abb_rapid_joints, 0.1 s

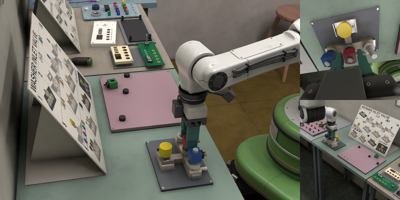R joints -56 59 86 68 -60 -82 12, 848 138 67, 0 0 -100, -42 -91 0, 36. Torso joints 554. Base. Camera 1449 757 744, -51 -66 -55, -80 60 2
MoveAbsJ [-55.9,59.3,86.3,68.2,-59.9,-82.1,11.6], vmax, fine, tool0;
g_MoveTo 36.0;
Set_torso [553.7];
Set_base [0.0,0.0,0.0];

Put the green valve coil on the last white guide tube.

MoveAbsJ [-56.4,60.9,86.9,69.9,-61.4,-83.0,10.6], vmax, fine, tool0;
Set_base [0.2,0.0,0.0];
